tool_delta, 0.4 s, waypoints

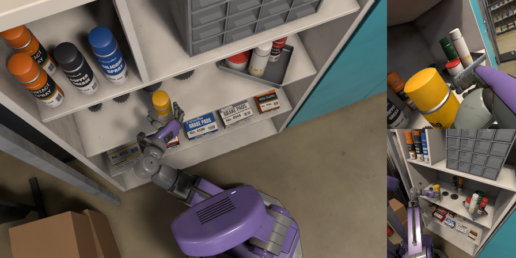R -122 1340 458, -29 42 86, 95 0 33, 78, tips 15 1 122, 21 92 122, 4 94 123, -13 93 119, -28 94 102. Camera 1513, -1 96 28, 100 1 0

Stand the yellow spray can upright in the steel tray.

R506499521500500500488t500505500i500491501m500494500r500492500l500495503
